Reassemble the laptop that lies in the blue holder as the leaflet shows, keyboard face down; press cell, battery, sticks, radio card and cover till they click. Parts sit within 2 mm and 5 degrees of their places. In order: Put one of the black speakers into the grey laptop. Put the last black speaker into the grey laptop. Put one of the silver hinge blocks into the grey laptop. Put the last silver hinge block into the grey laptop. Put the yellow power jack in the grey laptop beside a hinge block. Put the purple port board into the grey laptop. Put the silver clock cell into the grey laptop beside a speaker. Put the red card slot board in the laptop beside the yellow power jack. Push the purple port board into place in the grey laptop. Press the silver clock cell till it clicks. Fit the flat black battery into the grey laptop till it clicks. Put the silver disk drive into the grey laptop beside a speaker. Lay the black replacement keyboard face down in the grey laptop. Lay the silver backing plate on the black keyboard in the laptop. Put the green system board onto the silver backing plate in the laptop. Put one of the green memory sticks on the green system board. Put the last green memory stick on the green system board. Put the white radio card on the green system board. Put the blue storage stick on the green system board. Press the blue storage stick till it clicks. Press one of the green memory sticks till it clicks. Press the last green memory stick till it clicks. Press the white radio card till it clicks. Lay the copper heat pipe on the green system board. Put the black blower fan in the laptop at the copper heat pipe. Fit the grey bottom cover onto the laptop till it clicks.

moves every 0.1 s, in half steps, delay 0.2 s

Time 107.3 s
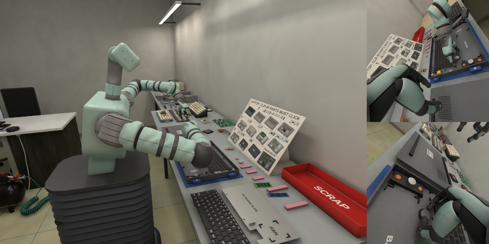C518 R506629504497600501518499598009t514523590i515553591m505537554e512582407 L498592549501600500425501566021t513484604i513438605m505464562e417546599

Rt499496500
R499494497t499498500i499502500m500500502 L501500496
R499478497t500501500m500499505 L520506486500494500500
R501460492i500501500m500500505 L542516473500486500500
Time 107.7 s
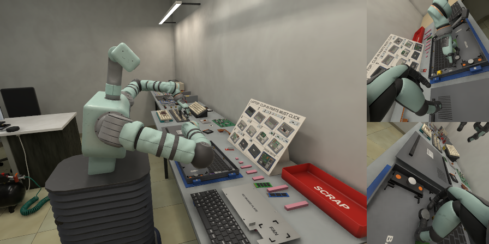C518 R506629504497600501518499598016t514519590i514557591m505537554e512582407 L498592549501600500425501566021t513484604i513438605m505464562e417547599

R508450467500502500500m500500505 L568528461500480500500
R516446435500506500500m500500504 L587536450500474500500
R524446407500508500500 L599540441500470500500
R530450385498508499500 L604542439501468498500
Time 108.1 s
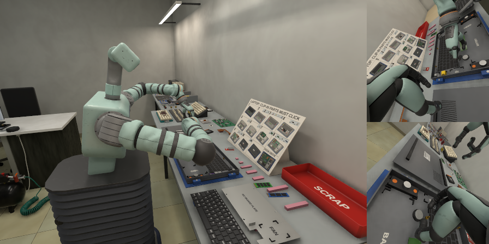C518 R507622501498600502519499598015t514520590i514558591m505537560e513578404 L508597544500600500419500558021t513484604i513438605m505464562e428554598

R531452377498508499500 L605544437501468498500
R531452379498508499500 L605544437501468498500
R532452380498508499500 L606544439501468498500
R533454378498508499500 L604544441501468496500
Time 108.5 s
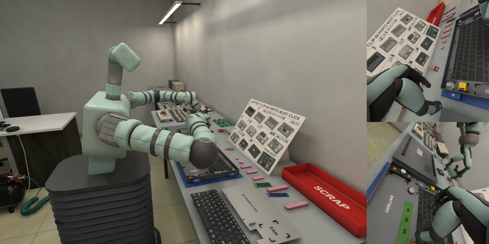C518 R515610474499600502526499597015t514520590i514559591m505537562e507564374 L534608530499600500406499535021t513484604i513438605m505464562e458568584

R532454380498508499500 L596540444501470496500
R532452382498508499500 L584536453501474498500
R529456389498508499500 L562526466501480498500
R525460405498506499500 L541516477501486496500
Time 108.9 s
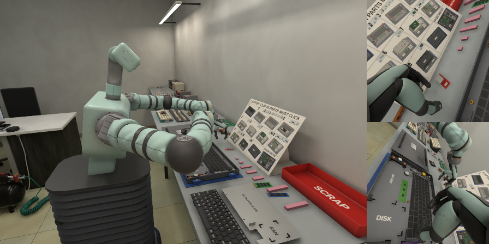C518 R522600448500600501532499595015t514520590i514559591m505537562e491552353 L557618518498600500401498513021t513484604i513438605m505464562e475574563

R518468430498504499500 L519506490
R511478453497504501500 L503500499
R506488479
R500496496
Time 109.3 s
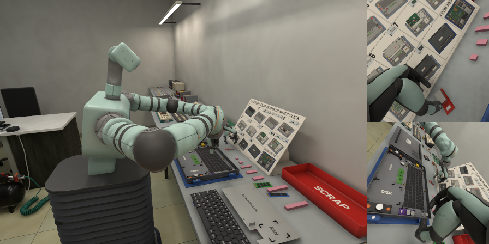C518 R527593430501600501536499593015t514520590i514559591m505537562e480545347 L564621513499600500400499505021t513484604i513438605m505464562e479575556

hold
hold
R497496501
hold
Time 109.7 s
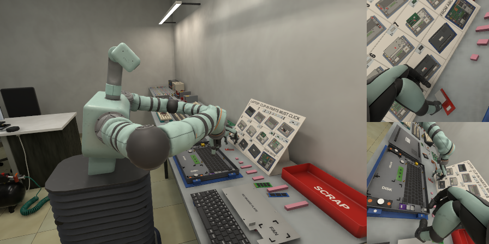C518 R528592427500600500537500593015t514520590i514559591m505537562e479544346 L565622513499600500400499505021t513484604i513438605m505464562e479575556

R497496503 L499496504
R496496505 L498496506
hold
hold
L497498501
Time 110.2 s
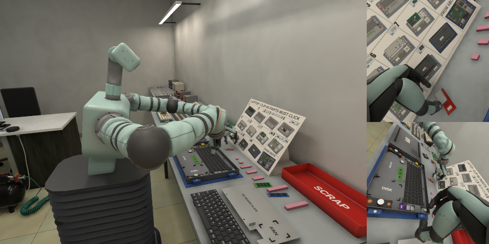C518 R528592428500600500537500593015t514520590i514559591m505537562e479544346 L565621514499600500400499505021t513484604i513438605m505464562e479575556

L500512500
L500530500498502499500
L500534500
L497528501
L497514501
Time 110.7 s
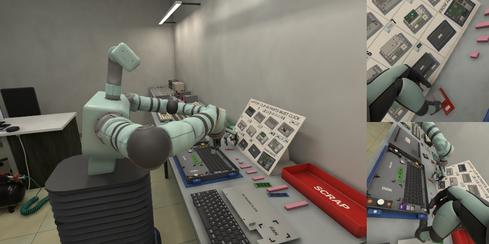C518 R528592428500600500537500593015t514520590i514559591m505537562e479544346 L565625514500600500400500505021t513484604i513438605m505464562e479577556

hold
hold
Lt500500501
L497502501
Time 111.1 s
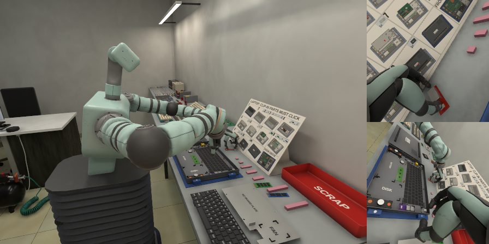C518 R528592428500600500537500593015t514520590i514559591m505537562e479544346 L565629514500600500400500506021t513484604i513438605m505464562e479579555

Rt511505503i499508504m500500505
Rt531520501i500526507m499509527
Rt540536491i504547499m497545542
Rt530548478i506547490m498582524
Rt505549471i507534484m500581495
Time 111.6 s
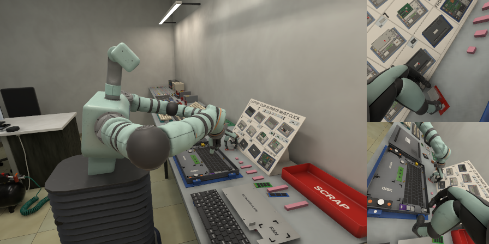C518 R528592428500600500537500593014t535531594i513576598m504539581e479544346 L565629514499600500400499506020t513484605i513438605m505464562e479578555

Rt492535476i506513491 L497504501501500498500
Rt490518487i503504496m501511492
Rt495504498i499492507m500496503
Rt498489508i493469520m499465516
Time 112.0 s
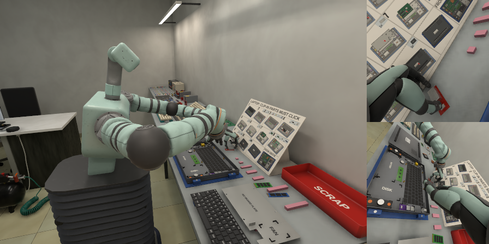C518 R528592428500600500537500593027t554580566i521618585m504624591e479544346 L565629514500600500400500506021t513484605i513438605m505464562e479579554

Rt492476512i492440522m500427502
Rt482466508i496433511m502423471
Rt473464497i499456501m502451457
Rt479474494i501482498
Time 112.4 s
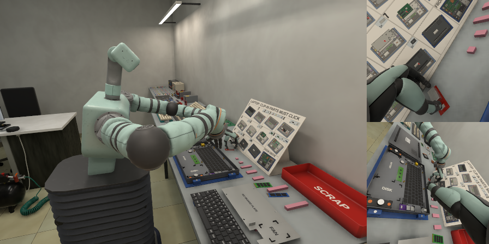C518 R528592428500600500537500593000t543570573i514575607m503567603e479544346 L565629514500600500400500506021t513484605i513438605m505464562e479579554

Rt487484495i500496499
Rt495494498i500497499
Rt498498499i500497499 Lt500497500i500502500
Rt498498499i501497499 Lt500495500i500504500
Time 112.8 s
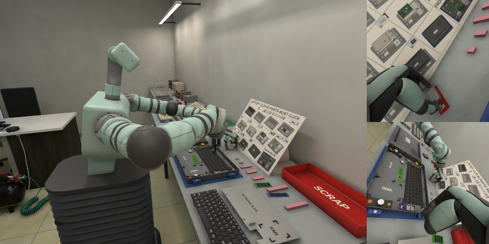C518 R528592428500600500537500593000t520539568i514545606m505536563e479544346 L565629514500600500400500506021t513484605i513438605m505464562e479579554

Li500504500
Ri500499500 Lt500494500i500504500
Ri500499500 Lt500494499i500504500
Lt500493499i500504500
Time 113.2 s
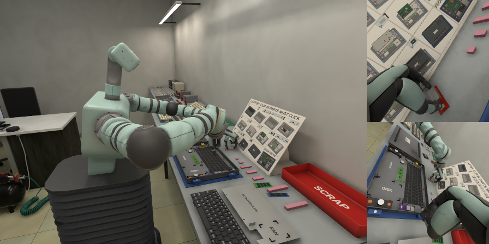C518 R528592428500600500537500593000t518537567i515541605m505536563e479544346 L565629514500600500400500506018t512483605i513441605m505464562e479579554

Lt501496500i500499500
Lt501495499i501505499
Lt501491498i501510497m500500498
Lt502487497i502515496m500500497
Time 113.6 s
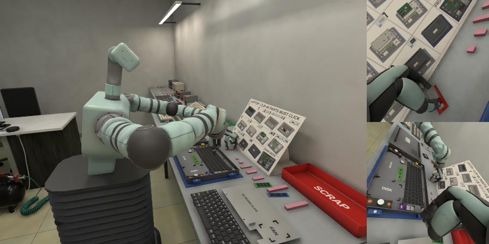C518 R528592428500600500537500593000t517537567i515540605m505536563e479544346 L565629514500600500400500506014t512480605i513442605m505464562e479579554

hold
Lt501487497m500500497
Li501513496
Lm500500497
L496496500
L496478500
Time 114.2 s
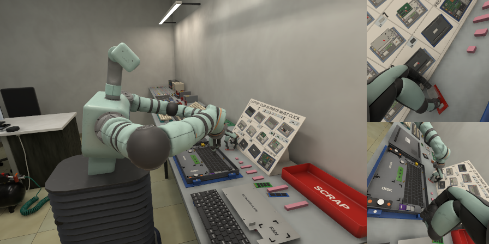C518 R528592428500600500537500593000t517537567i515540605m505536563e479544346 L565629514500600500400500506013t512479604i513444605m505464558e479579555

L489456502500498500500m500500497
L466436504501494498500
L440426507499490497500e480466552
L408448512499486497500e466474566
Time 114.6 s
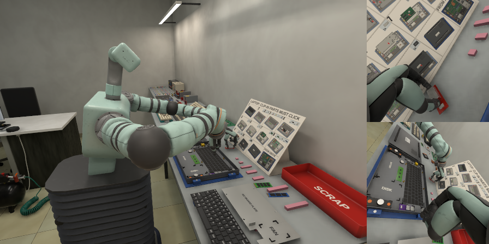C518 R528592428500600500537500593000t517537567i515540605m505536563e479544346 L564625514500600500400500505013t512479604i512444605m505464556e479577556

L381476515500482496500m500499499
L368492517500478496500
L368498517501478496500
L379506514501480498500
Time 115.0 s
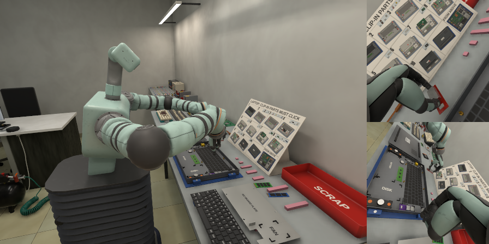C518 R528592428500600500537500593000t517537567i515540605m505536563e479544346 L546614516504600500400504495013t512479604i512444605m506463553e471572571

L393514511501482498500
L420518508500486500500
L448520506500492500500
L475512503500496500500
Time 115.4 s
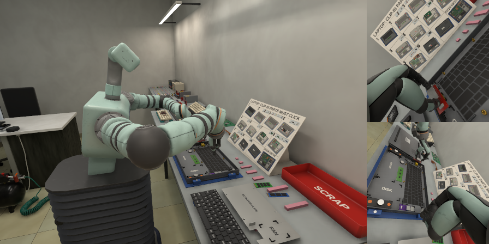C518 R528592428500600500537500593000t517537567i515540605m505536563e479544346 L520616519508600502402508480013t512479604i512444605m505463553e460573581

L491504501
hold
L497498501501500503500
L497496501
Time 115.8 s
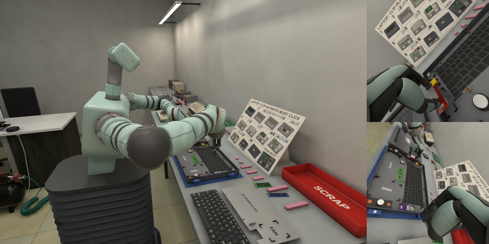C518 R528592428500600500537500593000t517537567i515540605m505536563e479544346 L513619519508600501403508476013t512479604i512444605m505463553e458574582

L498496499500500500500
L498500499
L500514500499500502500
L503528499499500504500
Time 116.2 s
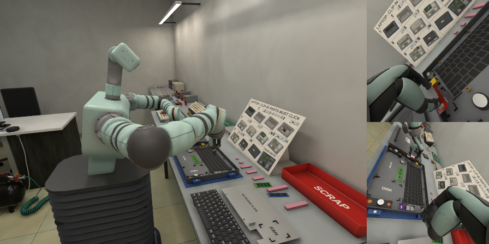C518 R528592428500600500537500593000t517537567i515540605m505536563e479544346 L513619519507600502403508476013t512479604i512444605m505463553e458574582

L500526500499500504500
L496514500
L496504500
hold
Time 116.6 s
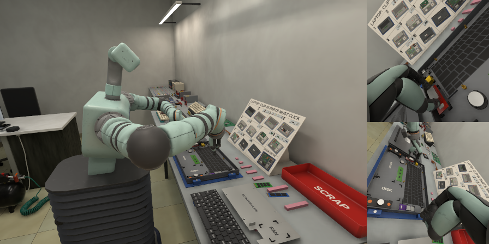C518 R528592428500600500537500593000t517537567i515540605m505536563e479544346 L514624519505600501403505475013t512479604i512444605m505463553e458577582

hold
hold
Lt500493499i501507499
Lt500501500i500501500
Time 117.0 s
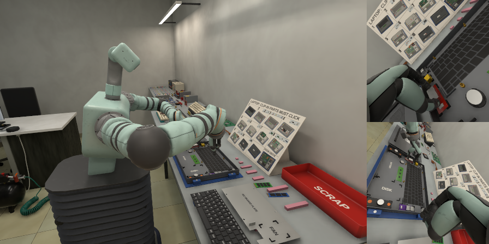C518 R528592428500600500537500593000t517537567i515540605m505536563e479544346 L513625519505600501403505476013t512479604i512444605m505463553e458578582

Li500499500
Lt500502500i500499500
Lt500503500i500498500
Lt500504500i500498500
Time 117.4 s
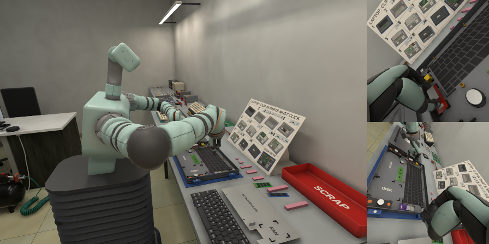C518 R528592428500600500537500593000t517537567i515540605m505536563e479544346 L513625519505600501403505476015t512480604i512441605m505463553e458578582

Lt500505500i500497500
Lt500503500m500501502
Lt501501500m500500505
Lm500501506
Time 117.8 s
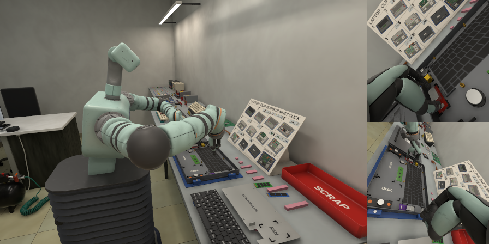C518 R528592428500600500537500593000t517537567i515540605m505536563e479544346 L513625519505600501403505476021t512484604i512439605m505463553e458578582

R500506506503504497500 L498488499m500500505e504488500
R501524515506512496500 L498474499m500500504
R498546527511522493500 L495460509500506500500m500500503
R500566539517532489500 L488452521500518500500
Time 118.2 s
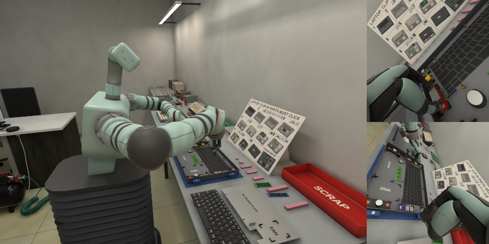C518 R529594429501600501539498592000t517537567i515540605m505536563e479544346 L513623519505600501403505476021t513484604i512438605m506464559e458576582

R500576545520536486500 L480448535499532502500
R497576548518536486500 L475450548500544504500m500500501
R496564544516532487500 L470448557501552503500
R499546532512524490500 L469448559501554503500
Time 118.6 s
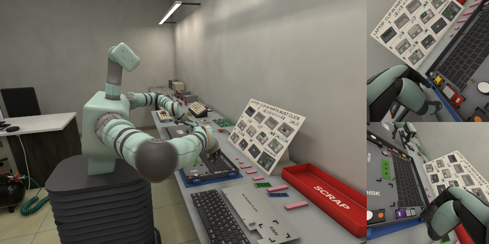C518 R529609437510599512559484579000t517537567i515540605m505536563e482552347 L510613525504600500400504494021t513484604i512438605m506464562e452568588

R497526518509514493500 L469448559500554504500
R498510506 L470446557500554504500
R498500499501502498500 L473450554499552502500
L477456551499546502500
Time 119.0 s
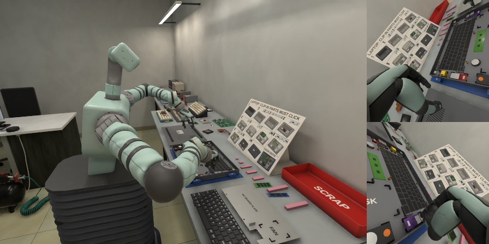C518 R529618444518597518569474568000t517537567i515540605m505536563e485568349 L504602538502600500406501534021t513484604i512438605m506464562e431554597

L480462542499536502500
R500498500 L485472529499528502500
L490484515501518503500
L496492505
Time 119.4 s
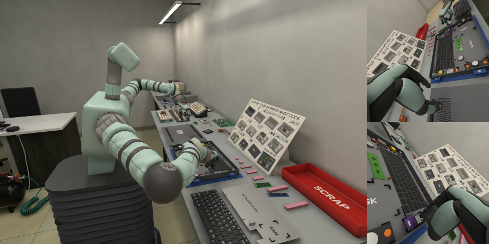C518 R530618444519596518569474567000t517537567i515540605m505536563e485569349 L499593548501600499423501564021t513484604i512438605m506464562e417544598

hold
hold
hold
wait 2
R499498497 L499498497
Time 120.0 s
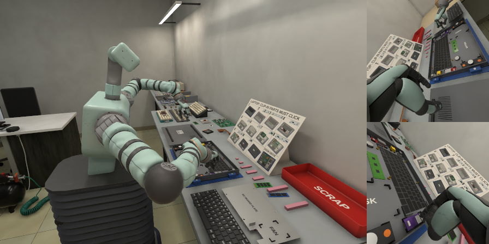C518 R530618444519596518569474568000t517537567i515540605m505536563e485569349 L498592549500600500425500566021t513484604i512438605m506464562e417544598

hold
L498498499
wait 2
R498512499
R498524499
R498526499
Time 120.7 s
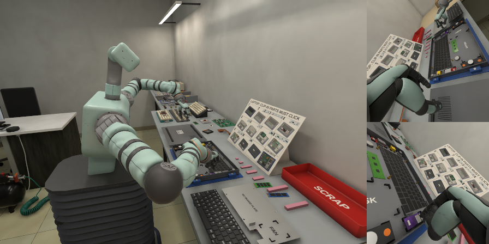C518 R530619443519596518569474567000t517537567i515540605m505536563e485569349 L499592549500600500425500566021t513484604i512438605m506464562e417544598

R498522499
R500512500499502502500
hold
R502498501500500500500
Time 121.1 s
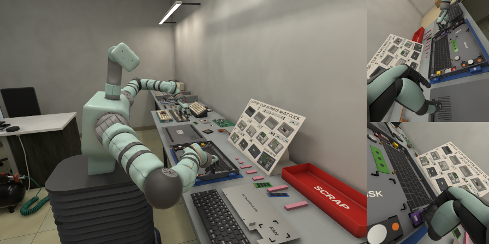C518 R530624443519596518569474568000t517537567i515540605m505536563e485573350 L499592549500600500425500566021t513484604i512438605m506464562e417544598

R502498501
R502498501
hold
R501498498
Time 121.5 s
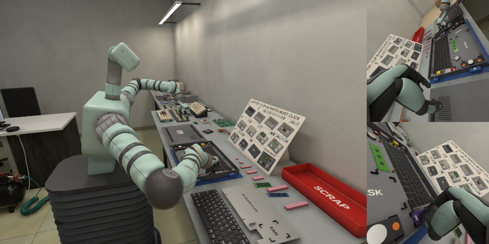C518 R530625444518597518569474567000t517537567i515540605m505536563e485574350 L499592549500600500425500566021t513484604i512438605m506464562e417544598

hold
Ri499502501
hold
Ri499503501
hold
Lt500502501i501496501m499500504
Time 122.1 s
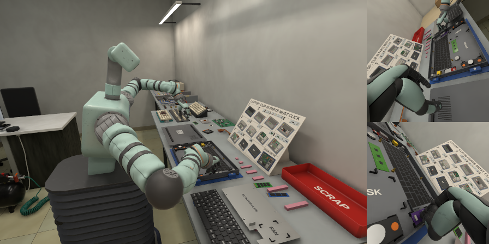C518 R531625444518597518570474567000t517537567i515539604m505536563e485574350 L499592549500600500425500566021t513484604i512438605m506464562e417544598

Ri499504501 Lt500510501i501487501m499496518
Lt500519500i502480500m498477536
Lt500522498i505479498m498456537
Lt500517498m499453523
Lm500470506
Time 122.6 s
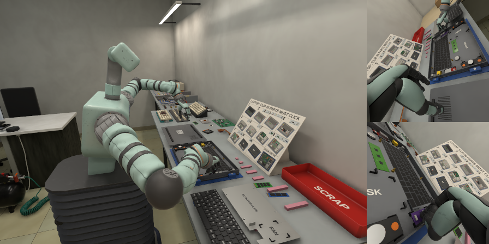C518 R531625444518597518570474567000t517537567i515539604m505536563e485574350 L498592549500600500425500566039t513494606i513425607m504459583e417544598

Ri499505502 Li501498499m501485499
hold
hold
Lm500499500
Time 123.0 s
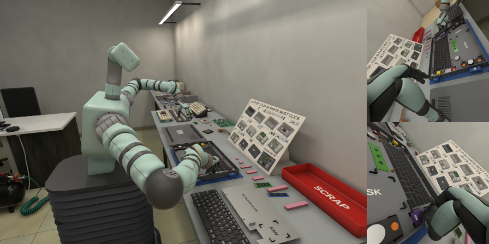C518 R531625444518597518569474567000t517537567i515539604m505536563e485574350 L498592549500600500425500566081t512510603i518413605m503413605e417544598

R500490500 Lt500491501i500503500m500506500
R497474501i499504501 Lt500486501i500508500m500512500
R491460512 Lt500485501i500508500m500513501
R480454537i500501500 Lt500488500i500506499m500513501
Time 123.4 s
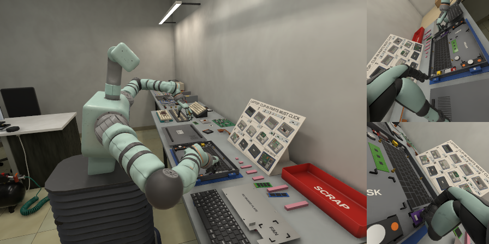C518 R531624444518597518570474567000t517537567i515540604m505536563e485573350 L498592549500600500425500566081t513508604i517416606m504412605e417544598

R468460567i500498500 Lt500488500i500507499m500512500
R458478593 Lt500487500i500509500m500512500
R453492608 Lt500488500i500510500m500512500
R451496612e560562612 Lt500490500i500511500m500512500
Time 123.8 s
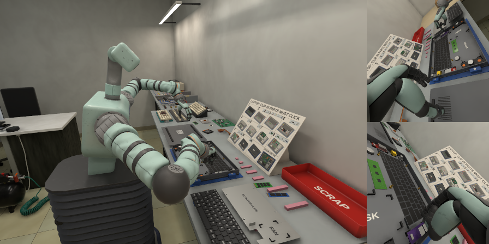C518 R526616455518597518570474567000t517537567i514542605m505536563e494578360 L498592549500600500425500566047t513489605i517428606m504431605e417544598

R451496612i500499500e552552622 Lt500492500i500512500m500506500
R452496610e539548628 Lt500497500i500507500m500506500
R452496606e525540627 Lt500497500i500507500
R456500595e511530613 Lt501497499i500503499m500503499
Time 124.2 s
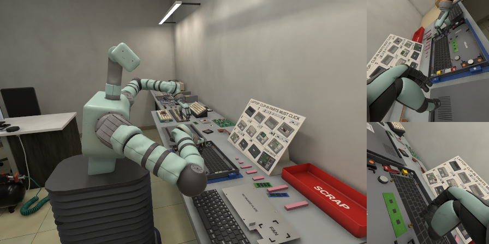C518 R517616477518597518570475567000t517537567i514541605m505536563e503588379 L499592549500600500425500566025t512478605i517440606m504443606e417544598

R464504578e502524592 Lt500499500i500503500
R475506555e498518563 Lt500499500
R484506532e497510537
R491502512
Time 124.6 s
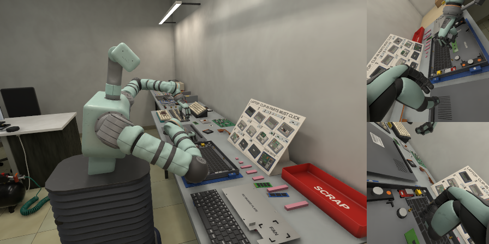C518 R507616498518597517570475567000t517537567i514540605m505536563e506595405 L498592549500600500425500566016t513475604i517446605m504446605e417544598

hold
R499498497
hold
hold
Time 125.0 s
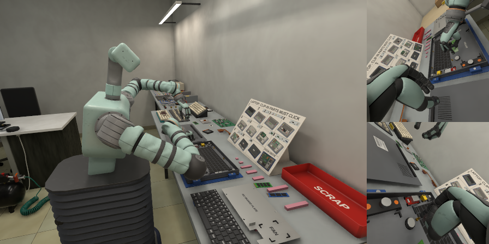C518 R505618503518597518570474567000t517537567i514540605m505536563e506596410 L498592549500600500425500566016t513475605i517447606m504446605e417544598

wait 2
R500496496 L498496495
hold
L499496497
hold
R498498499
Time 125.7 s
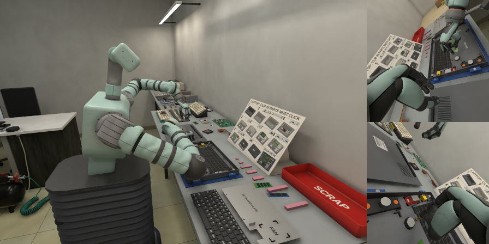C518 R506617502518597518570474567000t517537567i514540605m505536563e506596410 L498592549500600500425500566016t513475605i517447606m504446605e417544598

R498514499
R499532497
R499536497
R499534497
R499530497
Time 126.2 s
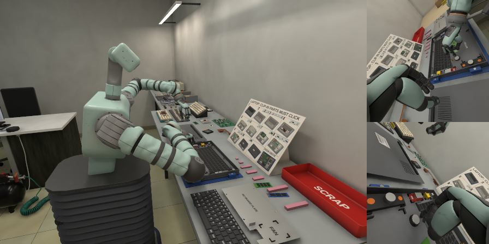C518 R506622503518597518570474567000t517537567i514540605m505536563e505598409 L498592549500600500425500566016t513475605i517447606m504446605e417544598

R499526497
R499528497500500500500
Ri500501500
R502514501
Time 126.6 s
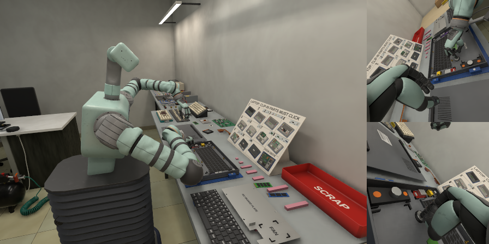C518 R505626502520596519569472567000t517537567i514541605m505536563e503600408 L498592548500600500425501566016t513475605i517447606m504446605e417544598

R502496501e507490505
R500480500
R498468499i500501500
R495470496i500501500
